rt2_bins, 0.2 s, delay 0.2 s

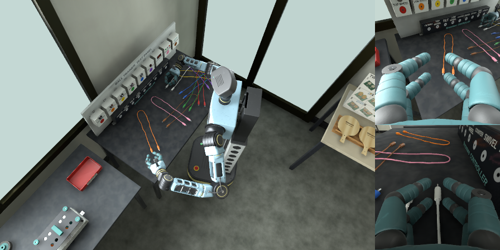R 491 -347 30, 31 90 -31, 94 -33 0, 17, tips 19 -17 131, 19 16 131, -19 16 131, -19 -16 131. L 402 358 255, 58 -69 -42, -76 -64 0, 22, tips 19 19 131, 19 -19 131, -19 -19 131, -19 19 131. Base. Camera 122 842 1731, 7 -45 -89, -98 -21 3

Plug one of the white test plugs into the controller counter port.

0 128 128 127 128 128 128 214 128 128 128 128 128 128 128 128 128 128 128 128 128 128 128 128 128 128 205 128 128 128 128 128 128 128 128 128 128 128 128 128 128 128
